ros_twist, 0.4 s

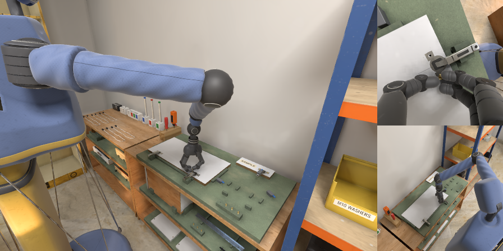R 659 -251 52, -9 -4 -100, -95 30 7, 0, tips 0 -13 159, 15 11 161, -15 9 160. Base. Camera 133 -1008 751, 51 76 -40, 83 -56 -1

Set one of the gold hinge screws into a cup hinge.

twist: {linear: {x: -0.001, y: 0.001, z: -0.006}, angular: {x: 0.00, y: 0.00, z: 0.00}}
gripper: {position: 0.003}
thumb: {thumb_x: 0.000, thumb_y: -0.007, thumb_z: 0.001}
index: {index_x: 0.000, index_y: 0.010, index_z: 0.000}
middle: {middle_x: 0.000, middle_y: 0.005, middle_z: 0.000}
cmd_vel: {linear: {x: 0.000, y: 0.000}, angular: {z: 0.000}}
